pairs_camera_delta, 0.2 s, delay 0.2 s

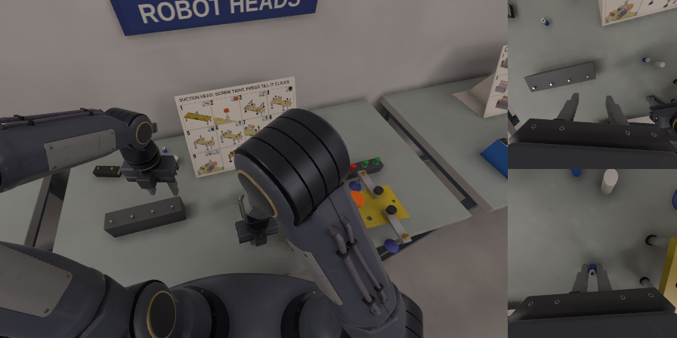R 8 219 717, 0 59 81, 96 -22 17, 15. L -239 56 616, 0 59 81, 100 2 -1, 50. Base. Head 1 54. Camera 1596, 0 -59 -81

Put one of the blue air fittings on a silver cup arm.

R: position x=+50 y=-49 z=-68 rotation rx=+0.0 ry=+0.1 rz=+0.0 grip=-15 | L: position x=+0 y=+0 z=+0 | base forward=+0 left=+0 turn_left=+0.0
